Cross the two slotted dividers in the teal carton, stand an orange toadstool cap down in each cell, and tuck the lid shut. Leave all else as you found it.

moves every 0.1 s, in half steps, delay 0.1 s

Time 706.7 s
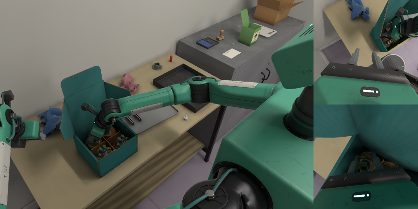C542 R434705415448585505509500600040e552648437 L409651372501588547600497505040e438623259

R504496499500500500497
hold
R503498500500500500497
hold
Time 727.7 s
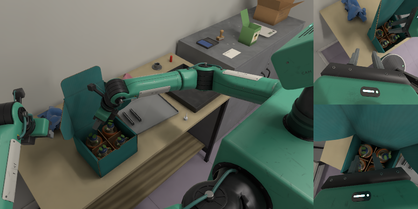C542 R450678416456589508525504597040e562637451 L420652378501588547600499500040e437625265

R588442531501494501500 L585512563500512506500e487512555
R588444534501494501500 L579520565500512506500e487516564
R586448541500494500500 L570532568500512506500
R583450550500494500500 L563540572500512506500
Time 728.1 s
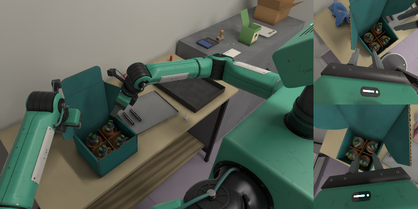C542 R469666424454589507520503598040e578633463 L437656392501589546600504491040e434628277

R579454560500494500500 L555552572499514507500
R577458567500494500500 L545558574499514507500
R572464572500494500500 L538562572500512506500
R566468578500494500500 L534564571500510506503
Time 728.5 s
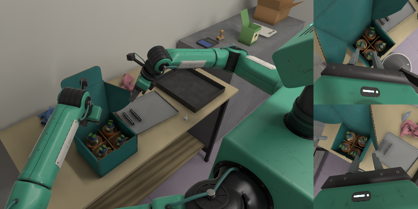C542 R485657437453588505516503599040e596629472 L448667408502589545598508481040e434635294

R563474584500494500500e579480523 L531566571500510506500
R556478579501494501500e573484517 L531566574500512506500
R535486550 L531566571500512506500
R513494516 L528562565500510506500
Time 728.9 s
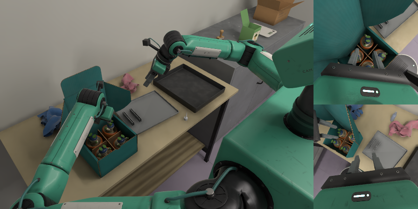C542 R497652455453588503512503599040e611626476 L455682424502589545595511472043e438642310

L515538538501506504500
hold
L500498497
R503498497
